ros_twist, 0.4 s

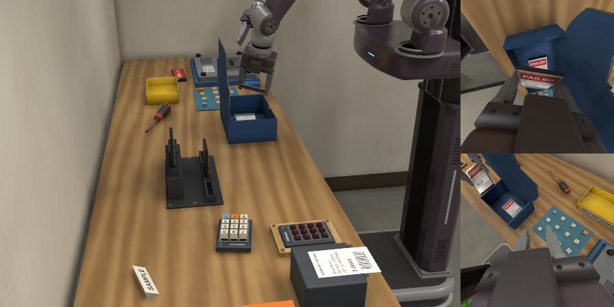R 490 -283 1036, 47 59 -66, 78 -62 0, 34. L 507 72 985, 9 -31 -95, 93 -32 20, 69. Base. Camera 715 1567 1496, -8 -90 -44, -100 10 -2

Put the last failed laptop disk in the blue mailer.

right_twist: {linear: {x: 0.000, y: 0.000, z: 0.000}, angular: {x: 0.00, y: 0.00, z: 0.00}}
right_gripper: {position: 0.034}
left_twist: {linear: {x: 0.009, y: -0.173, z: -0.039}, angular: {x: -0.68, y: 0.50, z: 0.58}}
left_gripper: {position: 0.055}
cmd_vel: {linear: {x: 0.000, y: 0.000}, angular: {z: 0.000}}
